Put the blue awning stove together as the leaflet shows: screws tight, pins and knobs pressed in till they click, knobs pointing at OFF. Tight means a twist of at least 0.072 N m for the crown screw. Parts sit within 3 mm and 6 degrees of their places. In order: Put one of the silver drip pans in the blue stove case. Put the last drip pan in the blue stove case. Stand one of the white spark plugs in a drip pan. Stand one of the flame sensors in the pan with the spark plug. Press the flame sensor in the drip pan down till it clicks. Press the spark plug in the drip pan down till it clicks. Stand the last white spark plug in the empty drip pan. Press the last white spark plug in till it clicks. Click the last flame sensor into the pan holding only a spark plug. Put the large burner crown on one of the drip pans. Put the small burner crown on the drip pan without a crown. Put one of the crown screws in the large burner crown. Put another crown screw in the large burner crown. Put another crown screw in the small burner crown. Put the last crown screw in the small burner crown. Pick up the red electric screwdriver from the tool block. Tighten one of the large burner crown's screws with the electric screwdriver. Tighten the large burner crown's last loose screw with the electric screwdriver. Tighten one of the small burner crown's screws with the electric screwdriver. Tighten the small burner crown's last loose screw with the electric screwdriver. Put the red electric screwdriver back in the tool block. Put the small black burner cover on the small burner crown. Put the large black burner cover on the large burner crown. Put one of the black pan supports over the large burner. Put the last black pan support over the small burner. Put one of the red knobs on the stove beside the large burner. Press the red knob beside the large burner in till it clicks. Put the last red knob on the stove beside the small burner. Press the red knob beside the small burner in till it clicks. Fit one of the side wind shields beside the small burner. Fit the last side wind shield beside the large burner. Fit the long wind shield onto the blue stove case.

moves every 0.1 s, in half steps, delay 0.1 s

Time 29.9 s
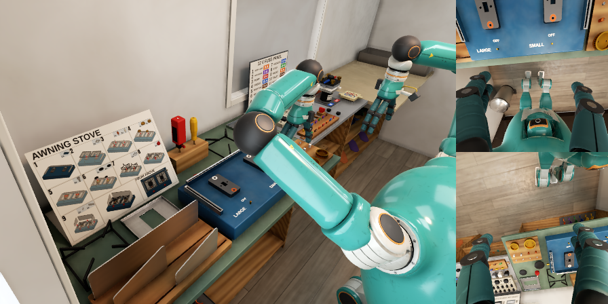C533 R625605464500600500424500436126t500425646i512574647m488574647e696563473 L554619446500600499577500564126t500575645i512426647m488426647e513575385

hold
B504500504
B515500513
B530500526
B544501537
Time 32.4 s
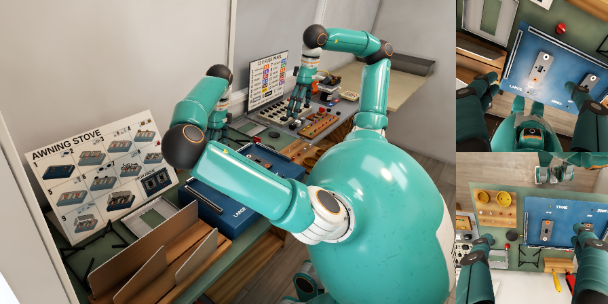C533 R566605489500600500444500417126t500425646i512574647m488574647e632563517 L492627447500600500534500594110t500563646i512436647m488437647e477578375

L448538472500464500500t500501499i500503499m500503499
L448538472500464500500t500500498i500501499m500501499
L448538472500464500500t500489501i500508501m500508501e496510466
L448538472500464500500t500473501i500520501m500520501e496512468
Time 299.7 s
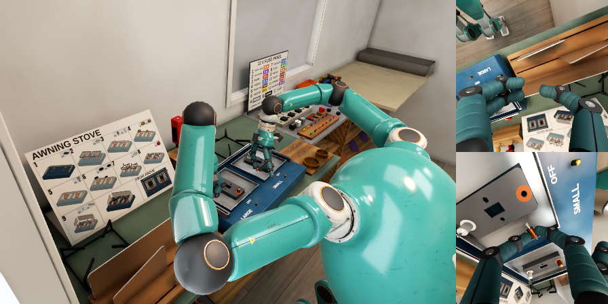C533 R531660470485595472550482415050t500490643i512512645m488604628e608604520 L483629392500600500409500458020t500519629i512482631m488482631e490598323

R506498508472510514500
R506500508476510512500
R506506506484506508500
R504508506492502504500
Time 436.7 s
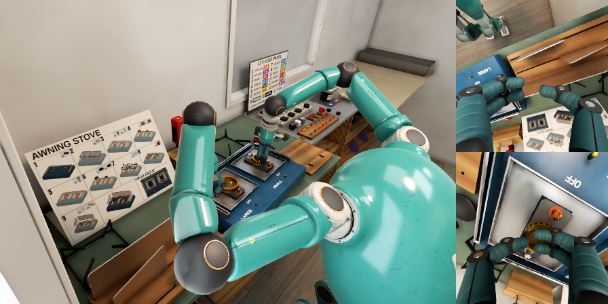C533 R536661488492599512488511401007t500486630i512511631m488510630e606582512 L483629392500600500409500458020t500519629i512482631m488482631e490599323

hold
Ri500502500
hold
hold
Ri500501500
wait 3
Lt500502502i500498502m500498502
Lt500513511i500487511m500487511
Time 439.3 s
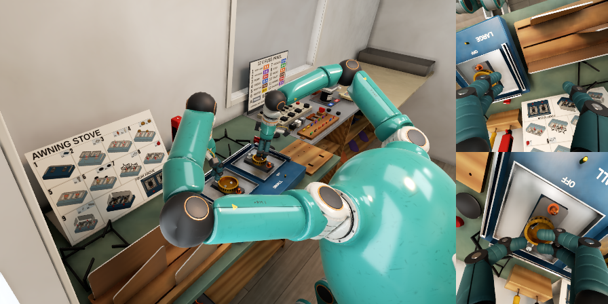C533 R536656488492599512488511401013t500484630i512515631m488514631e607580511 L480632418495600506415499447097t500559645i512445646m488445647e482592339

L485512608508486508500t500493500i500513500m500512500
L485512608510486508500t500492500m500510500
L486514606510486506500t500492500i500505500m500505500
L486512606510486508500t500492500i500503500m500503500
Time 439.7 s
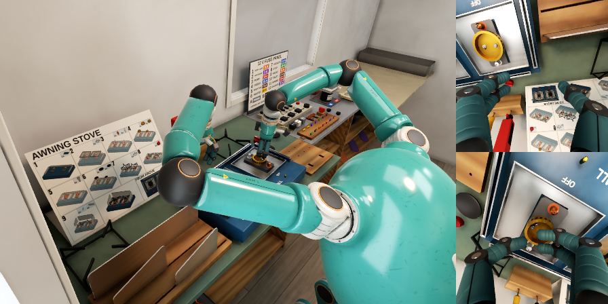C533 R536656488492599512488511401013t500484630i512515630m488514631e607580511 L477635442489599511421498438076t500551646i512458646m488457647e477588359

L485512608510486508500t500495500i500501500m500501500
L485512608510486508500t500494500i500509499m500509499e506494590
L486514606510486508500t500499500i500501500m500501500
L486512606510486506500t500493500i500504500m500505500
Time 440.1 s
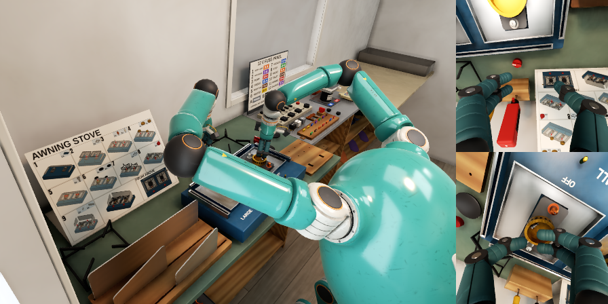C533 R536656488492599512488511401013t500484630i512515630m488514631e607580511 L474638466482597516429498430065t500544646i512462646m488462646e477587380

L486512600508486506500t500498500i500496501m500497501
L488508582506490506500m500497500
L492506560506492504500i500497500
L494504532
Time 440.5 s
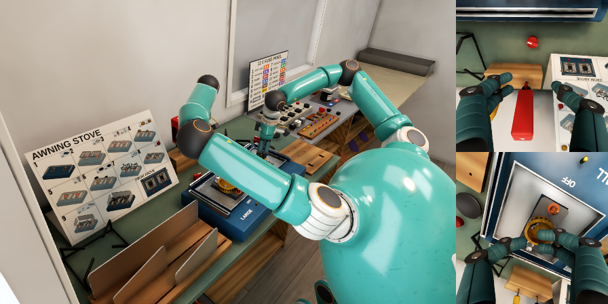C533 R536656488492599512488511401013t500484630i512515630m488514631e607580511 L471640486477596518435499424064t500541646i512460647m488460647e480588399

L498500510
L500498500502500502500
hold
hold
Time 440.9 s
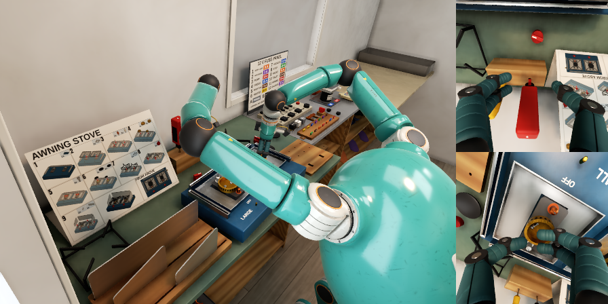C533 R536656488492599512488511401013t500484630i512515630m488514631e607580511 L471640489476595520436500423065t500541646i512459647m488459647e482589402

hold
L484506514
L468514530500498500500
L458520542
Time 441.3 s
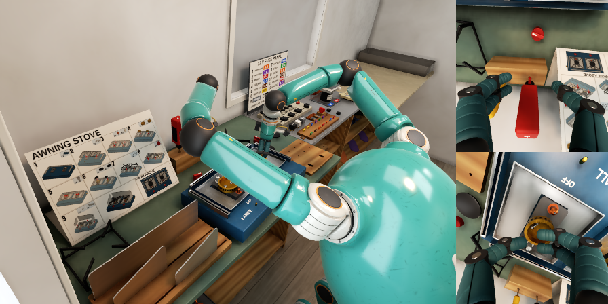C533 R536656488492599512488511401013t500484630i512515630m488514631e607580511 L468641491476595520437500423065t500541646i512459647m488459647e482590403

L456518544500498500500
L460516538
L468514530
L472514524500500502500
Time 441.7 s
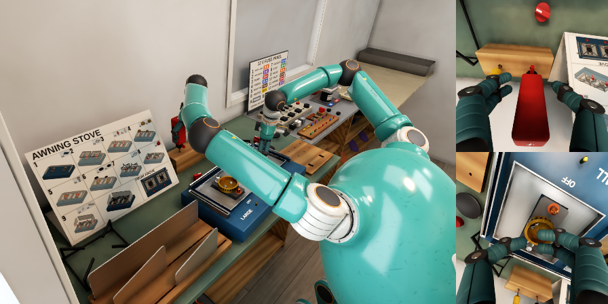C533 R536656488492599512488511401013t500484630i512515630m488514631e607580511 L460645500477595519438500422065t500541646i512459647m488459647e485594414

L474512522
L484508514
hold
hold
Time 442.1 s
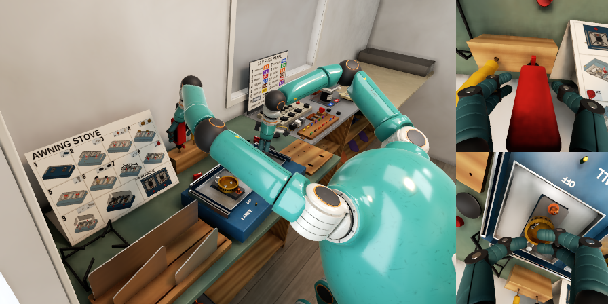C533 R536656488492599512488511401013t500484630i512515630m488514631e607580511 L455647504476595519438500422065t500541646i512459647m488459647e489598420

hold
Lt500496500i500504500m500504500
Lt500495500i500505500m500505500
Lt500495500i500505500m500505500
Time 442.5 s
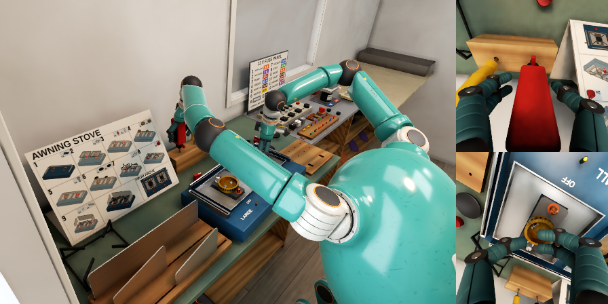C533 R536656488492599512488511401013t500484630i512515630m488514631e607580511 L455647503476595519438500422060t500539646i512462647m488462647e489598420

Lt500495500i500505500m500505500
Lt500495500i500505500m500505500
Lt500495500i500505500m500505500
Lt500495500i500505500m500505500
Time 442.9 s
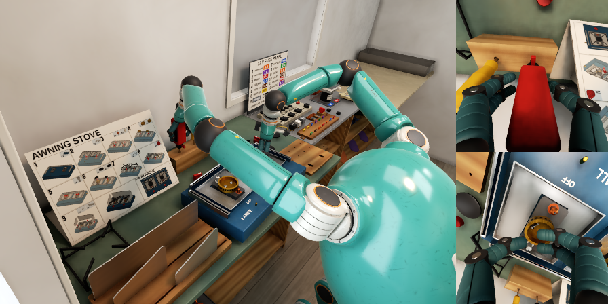C533 R536656488492599512488511401013t500484630i512515630m488514631e607580511 L455647503476595519438500422050t500534646i512467647m488466647e489598420

Lt500495500i500505500m500505500
Lt500494500i500505500m500505500
Lt500494500i500505500m500505500
Lt500499500i500505500m500505500
